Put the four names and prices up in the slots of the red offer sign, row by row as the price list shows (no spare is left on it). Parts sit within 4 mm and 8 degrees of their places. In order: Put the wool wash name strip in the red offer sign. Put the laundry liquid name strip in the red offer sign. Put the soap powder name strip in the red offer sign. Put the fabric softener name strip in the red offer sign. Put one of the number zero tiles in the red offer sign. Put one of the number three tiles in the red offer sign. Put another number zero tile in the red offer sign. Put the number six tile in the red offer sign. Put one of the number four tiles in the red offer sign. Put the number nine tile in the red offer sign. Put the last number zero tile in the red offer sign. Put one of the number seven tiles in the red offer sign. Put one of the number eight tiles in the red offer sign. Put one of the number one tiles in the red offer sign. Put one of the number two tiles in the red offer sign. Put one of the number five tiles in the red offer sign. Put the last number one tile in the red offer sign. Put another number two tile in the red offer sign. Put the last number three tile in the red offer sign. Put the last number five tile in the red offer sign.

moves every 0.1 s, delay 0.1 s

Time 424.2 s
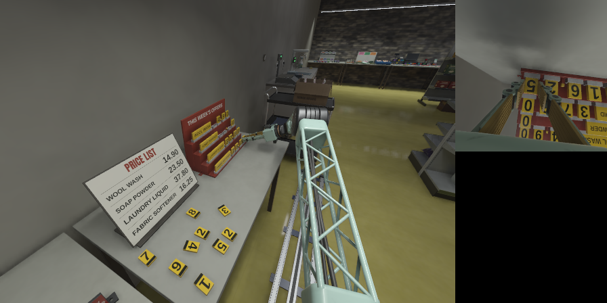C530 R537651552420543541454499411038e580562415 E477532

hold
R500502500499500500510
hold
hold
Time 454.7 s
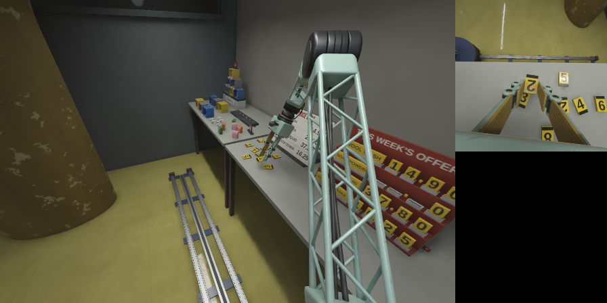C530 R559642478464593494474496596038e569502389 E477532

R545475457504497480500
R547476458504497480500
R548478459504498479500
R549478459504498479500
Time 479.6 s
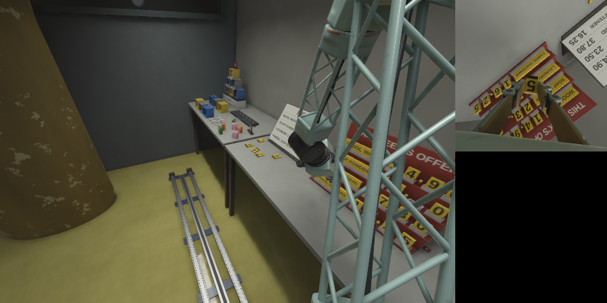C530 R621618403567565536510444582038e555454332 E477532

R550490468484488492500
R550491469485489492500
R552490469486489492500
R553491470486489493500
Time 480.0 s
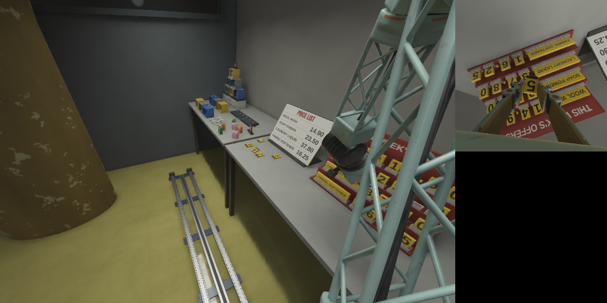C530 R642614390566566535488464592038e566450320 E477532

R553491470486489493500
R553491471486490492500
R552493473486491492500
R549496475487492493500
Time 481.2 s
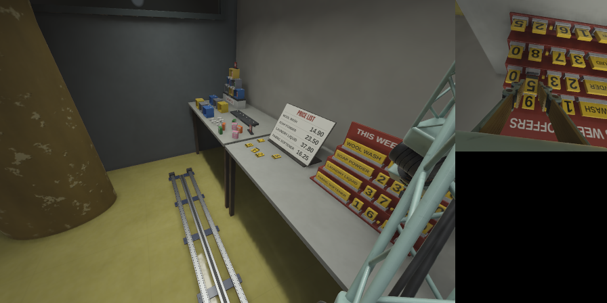C530 R680613369569566529461500592038e587450308 E477532

hold
hold
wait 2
R500501500
R500502500500499500500
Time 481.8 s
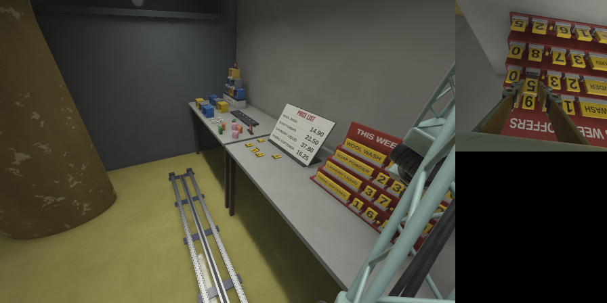C530 R680613369569566529460500592038e587450308 E477532

R500504500
R499505500
R499507501
R500508501
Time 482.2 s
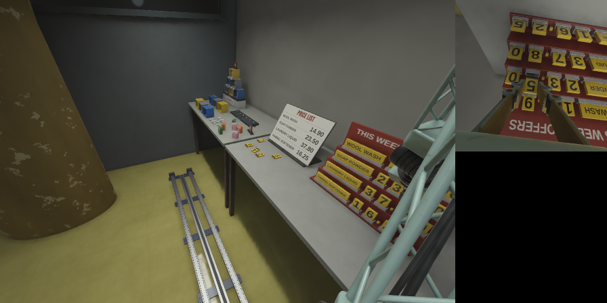C530 R680615369568566530460500591038e588451309 E477532

R501509500
R500509500
R500510500
R500506501
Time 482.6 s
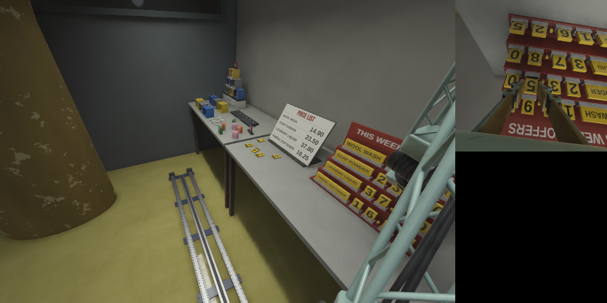C530 R680618369569566530460500592038e591453312 E477532

R500501500
hold
hold
R500500500500500499510
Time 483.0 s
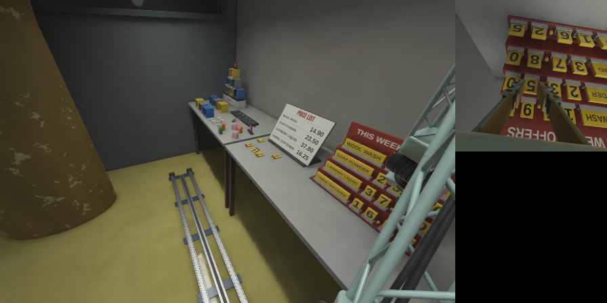C530 R680620369568567530460500591038e592453313 E477532

R500500500500500500506
R500500500500500500500
hold
hold
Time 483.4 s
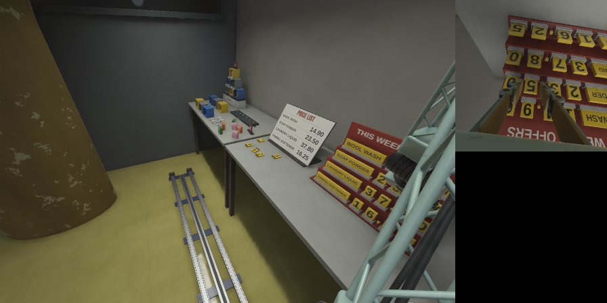C530 R680620369569567529460501592043e592453313 E477532

R499498499
R496495498
R492490497
R488485495
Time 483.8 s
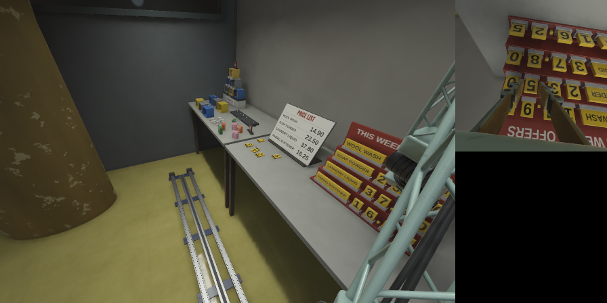C530 R679619369569566530460501592044e591453312 E477532

R480477491
R473470488500500500540
R467463486500500500540
R465462484500500500540
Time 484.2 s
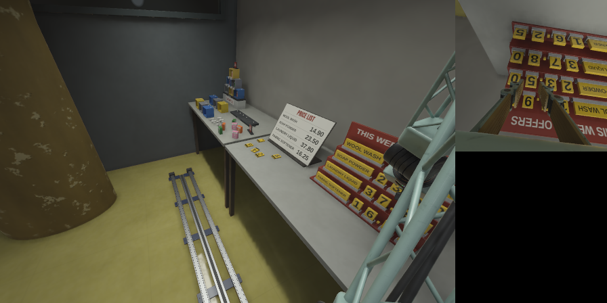C530 R671610366569566530460501592044e580447303 E477532

R466465485500500501540
R472471488500500501540
R481481492499500501539
R488488495
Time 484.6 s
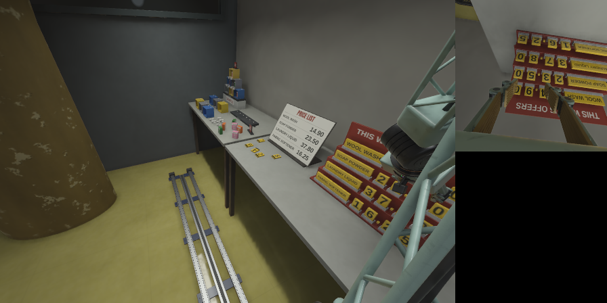C530 R658595360569566530460500592085e561440285 E477532

R495495499
hold
hold
hold
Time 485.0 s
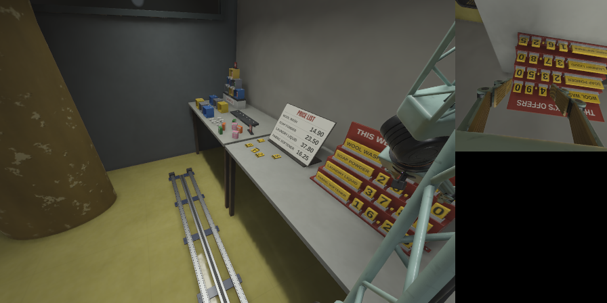C530 R654592358569566530460501592110e557438280 E477532

hold
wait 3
R500500499
hold
hold
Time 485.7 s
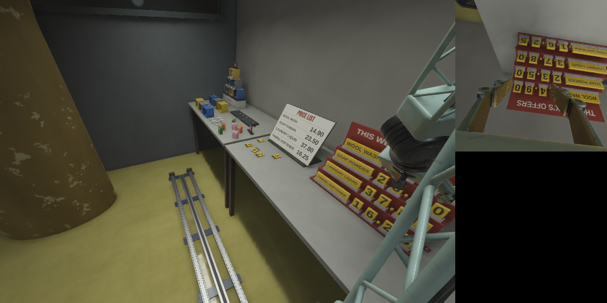C530 R655592358569567530460501592110e557438280 E477532

hold
hold
hold
hold
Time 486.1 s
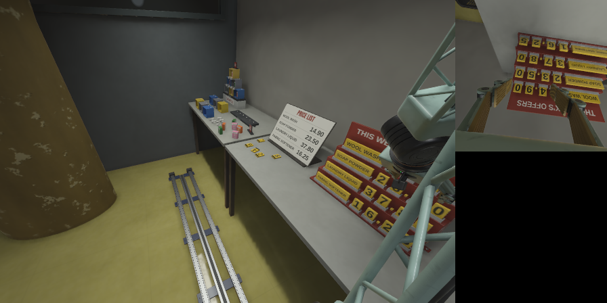C530 R654592358569567530460501592110e557438280 E477532

hold
hold
hold
hold
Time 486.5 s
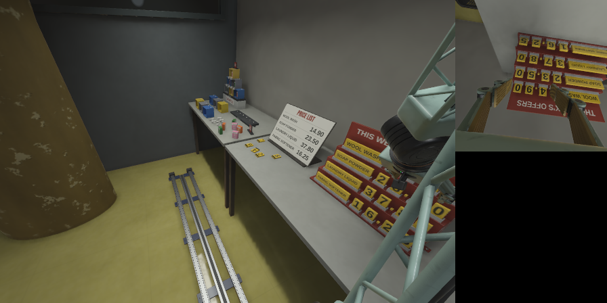C530 R654592358569566530460501592110e557438280 E477532

done
